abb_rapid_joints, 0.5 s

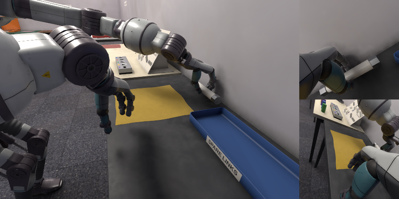R joints 55 74 -34 114 92 -56 -29, 606 -349 873, 0 1 -100, 56 83 1, 74, tips 22 11 153, 30 105 155, 6 105 155. L joints 106 -3 -94 44 39 -54 69, 1013 -162 843, 18 1 -98, -98 -4 -18, 27, tips 21 -44 152, 30 -90 154, 6 -92 154. Torso joints 426. Base. Camera 622 -754 1157, 19 85 -48, 98 -22 -1
T_ROB_R: MoveAbsJ [54.7,74.1,-34.2,114.3,91.6,-56.2,-29.0], vmax, fine, tool0;
T_ROB_R: g_MoveTo 74.3;
T_ROB_R: Set_thumb [21.6,10.7,153.2];
T_ROB_R: Set_index [29.7,105.4,154.9];
T_ROB_R: Set_middle [5.9,105.5,154.5];
T_ROB_L: MoveAbsJ [106.1,-3.0,-93.6,43.8,39.0,-53.7,69.2], vmax, fine, tool0;
T_ROB_L: g_MoveTo 26.9;
T_ROB_L: Set_thumb [21.3,-43.7,152.1];
T_ROB_L: Set_index [30.1,-89.9,154.3];
T_ROB_L: Set_middle [6.0,-92.1,153.9];
Set_torso [426.2];
Set_base [0.0,0.0,0.0];

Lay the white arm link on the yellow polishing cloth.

T_ROB_R: MoveAbsJ [54.7,74.1,-34.1,114.4,91.6,-56.3,-28.9], vmax, fine, tool0;
T_ROB_R: g_MoveTo 74.4;
T_ROB_R: Set_thumb [21.6,10.3,153.2];
T_ROB_R: Set_index [29.8,105.7,155.0];
T_ROB_R: Set_middle [5.9,105.6,154.5];
T_ROB_L: MoveAbsJ [107.8,6.0,-93.7,66.6,39.3,-65.7,76.3], vmax, fine, tool0;
T_ROB_L: g_MoveTo 12.2;
T_ROB_L: Set_thumb [23.5,-58.3,147.2];
T_ROB_L: Set_index [29.7,-77.5,151.7];
T_ROB_L: Set_middle [6.0,-89.0,153.2];
